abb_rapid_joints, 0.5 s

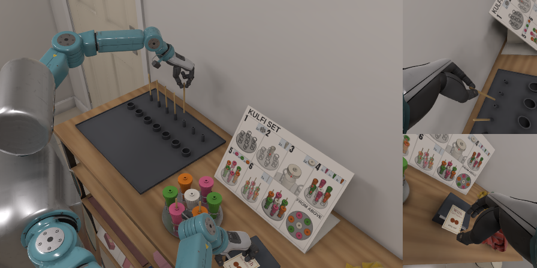R joints 100 76 -102 131 50 -70 75, 444 -318 149, 0 0 -100, 98 -19 0, 55, tips 15 12 124, 21 82 125, 4 82 126. L joints 115 47 -113 66 107 -50 -2, 643 343 238, 0 0 -100, -95 31 0, 0, tips 15 -36 124, 16 -55 125, 6 -44 71. Torso joints 339. Base. Camera 99 -749 1083, 37 65 -67, 87 -49 1
T_ROB_R: MoveAbsJ [100.3,75.5,-102.5,131.0,49.7,-70.4,75.0], vmax, fine, tool0;
T_ROB_R: g_MoveTo 55.2;
T_ROB_R: Set_thumb [14.9,11.9,124.3];
T_ROB_R: Set_index [20.8,81.9,125.1];
T_ROB_R: Set_middle [4.0,82.2,125.7];
T_ROB_L: MoveAbsJ [114.9,46.8,-113.4,66.4,106.6,-49.9,-1.9], vmax, fine, tool0;
T_ROB_L: g_MoveTo 0.0;
T_ROB_L: Set_thumb [15.2,-36.1,123.8];
T_ROB_L: Set_index [16.4,-54.5,125.4];
T_ROB_L: Set_middle [6.5,-43.8,70.8];
Set_torso [338.7];
Set_base [0.0,0.0,0.0];

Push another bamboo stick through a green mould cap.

T_ROB_R: MoveAbsJ [100.6,75.6,-102.4,131.1,49.9,-70.6,74.9], vmax, fine, tool0;
T_ROB_R: g_MoveTo 55.9;
T_ROB_R: Set_thumb [15.1,11.7,124.3];
T_ROB_R: Set_index [20.7,81.9,125.1];
T_ROB_R: Set_middle [4.0,82.1,125.7];
T_ROB_L: MoveAbsJ [122.1,41.8,-118.6,84.6,96.9,-47.0,22.8], vmax, fine, tool0;
T_ROB_L: g_MoveTo 0.1;
T_ROB_L: Set_thumb [15.9,-38.0,123.4];
T_ROB_L: Set_index [16.6,-52.8,124.8];
T_ROB_L: Set_middle [6.4,-43.8,71.0];
Set_torso [337.8];
Set_base [0.1,0.1,0.0];
